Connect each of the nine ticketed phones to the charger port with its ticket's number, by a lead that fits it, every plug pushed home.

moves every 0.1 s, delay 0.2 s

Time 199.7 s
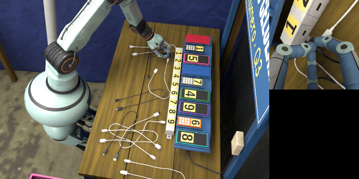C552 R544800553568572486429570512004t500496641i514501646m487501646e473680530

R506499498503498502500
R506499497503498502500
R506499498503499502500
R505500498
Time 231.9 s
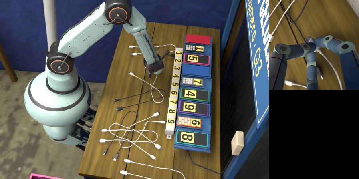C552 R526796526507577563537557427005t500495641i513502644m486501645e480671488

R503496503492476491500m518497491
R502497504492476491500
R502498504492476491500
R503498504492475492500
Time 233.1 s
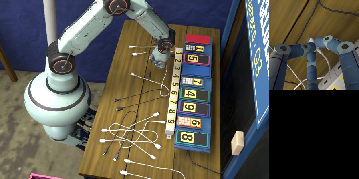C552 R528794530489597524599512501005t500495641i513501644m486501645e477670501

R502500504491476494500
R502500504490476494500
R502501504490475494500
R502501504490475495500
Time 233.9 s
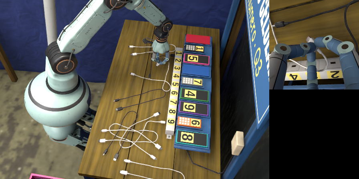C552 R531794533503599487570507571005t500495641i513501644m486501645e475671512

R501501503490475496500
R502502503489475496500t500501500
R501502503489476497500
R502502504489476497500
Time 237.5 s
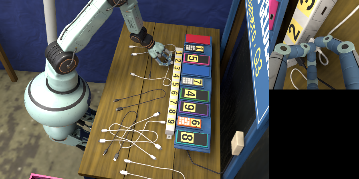C552 R545800538569571487431571514005t500496640i513502644m487502645e475677522

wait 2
R502500500t500504498i477495487m522495487
R504500500i476495486m523495486
R505500499i476494486
R505501499
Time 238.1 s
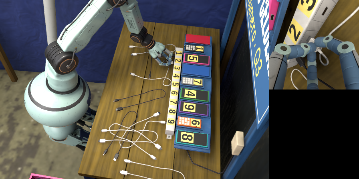C552 R545800538569571487431571514004t500497640i513502644m487502645e475677522

R506501499m524495486
R507501499
R508501499
R507501499
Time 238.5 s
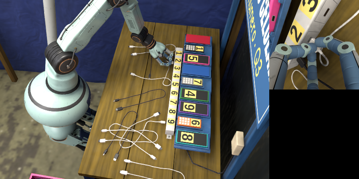C552 R547800538569571487431571514004t500497640i513502644m487502644e476677522

R506501499
Rt500502499m523494486
hold
hold
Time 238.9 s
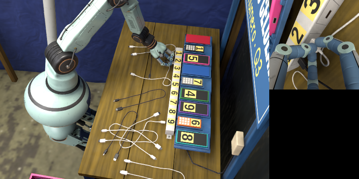C552 R547800538569571487430571514003t500497640i513503645m487503644e476677522

R502501500t500501500i487496494m512497494
R499500500t500500501i499500500m501500500
R499500500t500498500i502501500m499501500
R499500500t500499500i500501500
R498498501t500497500i501501500m499501500
R496495501t500499500i499500500m501500500
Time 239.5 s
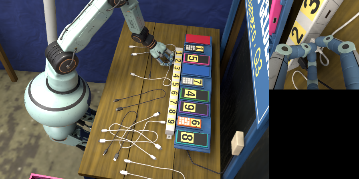C552 R547800538570571487431571514007t500496640i515503645m485503645e476677522

R492491501500501500500t500490502i505505500m496505500
R490488502500504500500t500487504i505507501m496506501
R490488504500510500500t500487505i504506501m496506501
R490489505500515500500t500491504i501504501m498504501
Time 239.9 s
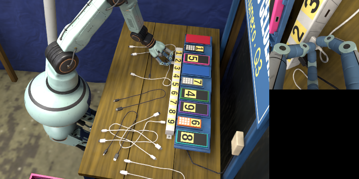C552 R544796538569571485431571515018t500488642i518507645m483507645e473674522

R490491507500519500500
R488492508500523500500t500497501
R487494510499526500500
R487496510499527500500
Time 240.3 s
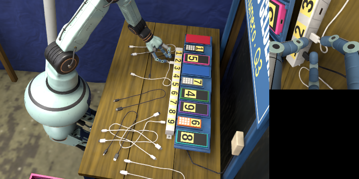C552 R539792541563571467438571534027t500479646i519511646m481511646e469674527

R488498510500526500500t500499500
R489499510500526500500
R489499510500527501500
R490500510500527501500
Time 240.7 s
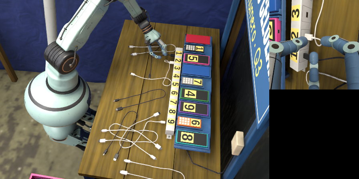C552 R534791544548571448454571553028t500478646i519511646m481511646e470681535

R490500509499526500500
R490499509499526500500
R491499509500527500500
R492499508500527500500
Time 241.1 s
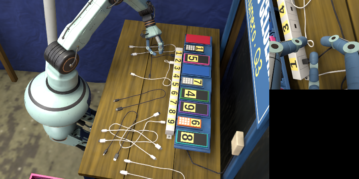C552 R528791548523570433478571567028t500477646i519511646m481511646e473690540

R491499508500526500500
R491500508500526500500
R491500507500527500500
R491499507500526500500
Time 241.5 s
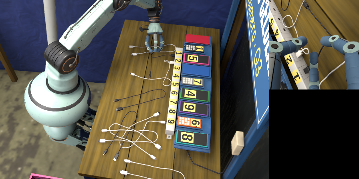C552 R524790552495571430506571571028t500477646i519511646m481511646e478700543

R491499507499527500500
R491499508499527501500
R490499508500526501500
R490499507500526500500
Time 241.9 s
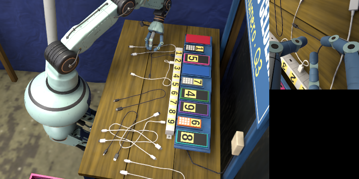C552 R519790555467570437534571562028t500477646i519511646m481511646e483709542

R489499507500526500500
R488500507500527500500
R487502507500526500500
R486503506500526500500
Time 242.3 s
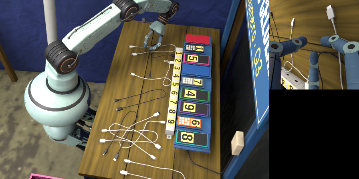C552 R513789560443570457557571541028t500477646i519511646m481511646e486710537

R486505504500523500500
R488507501501519500500
R489510500501513500500
R491510499500508500500
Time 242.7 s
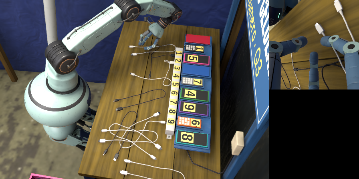C552 R507791562433570477567571522028t500477646i519511646m481511646e488704532

R495506499
hold
R500500500
hold
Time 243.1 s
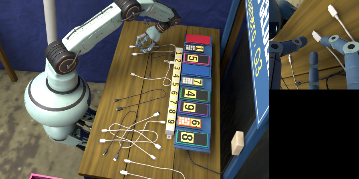C552 R504794562431570484569571515028t500477646i519511646m481511646e488703531

R499501500
R495506498
R490511496
R490513495500501500500
R491513496
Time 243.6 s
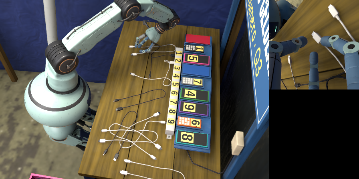C552 R501797561431570484569571515028t500477646i519511646m481511646e488702531

R492512497
R492510498
R494508498
R496505499
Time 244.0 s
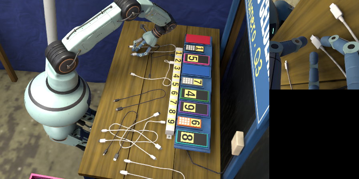C552 R498802560431570484569571515028t500477646i519511646m481511646e488703531

hold
R499501500i501502501m499501501
Rm499502501
hold
Rt500505500i496499501m504499501
R500502500t500511501i491496501m510496501
R500503500t500509500i493497500m507497500
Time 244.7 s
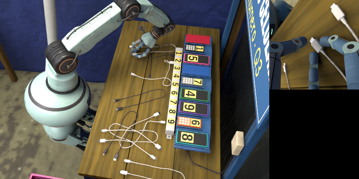C552 R497803560431570485569571515026t500478646i518510646m481510646e487702531

R500503500t500503499i495498498m505498498
Rt500502497i492498495m508498495
R499502500
hold
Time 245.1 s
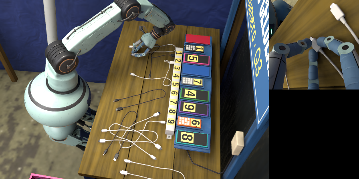C552 R497804560431570485569571515013t500486645i514505646m485506646e488703531

Rm507499497
hold
hold
R500494500500499500500t500502499i491498496m509498496
R500487500500498500500t500506497i485495492m515495492
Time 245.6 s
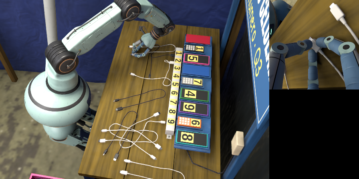C552 R497804560431570484569571515012t500488644i514505645m486505645e488703531

R501483500500493500500t500508496i483493490m518493490
R501482500500487500500
R502480499500481500500
R503478498500477501500t500501499
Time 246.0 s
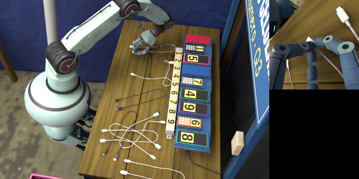C552 R497798560433571477567571522006t500494641i514501644m486502644e485700532

R506478495500475501500m517497491
R508482493500473500500
R511490490500472500500
R513497488500472500500
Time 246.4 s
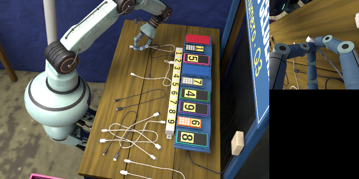C552 R500789557445570455554571545006t500494641i514501644m487501644e481697537

R513501487500472500500
R512503487499473500500
R512504488500472500500
R511505487500472500500
